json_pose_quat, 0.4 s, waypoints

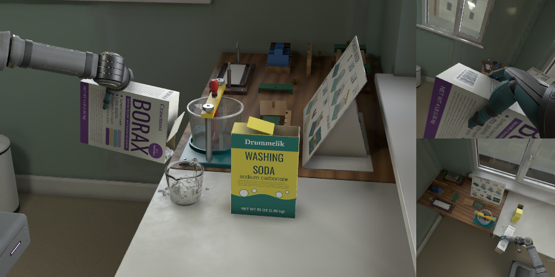R 269 540 263, -39 40 -83, 33 90 28, 65, tips 6 -11 102, 24 69 107, 4 65 105. Base. Camera 748 -875 821, -16 89 -42, 99 17 -1
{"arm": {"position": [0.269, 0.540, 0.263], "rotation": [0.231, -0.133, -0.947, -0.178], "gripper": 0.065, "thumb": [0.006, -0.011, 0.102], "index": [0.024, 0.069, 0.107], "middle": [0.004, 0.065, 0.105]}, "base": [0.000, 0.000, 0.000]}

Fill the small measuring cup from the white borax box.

{"arm": {"position": [0.353, 0.523, 0.299], "rotation": [0.400, -0.155, -0.884, -0.186], "gripper": 0.050, "thumb": [0.007, 0.005, 0.105], "index": [0.021, 0.054, 0.106], "middle": [0.004, 0.052, 0.101]}}
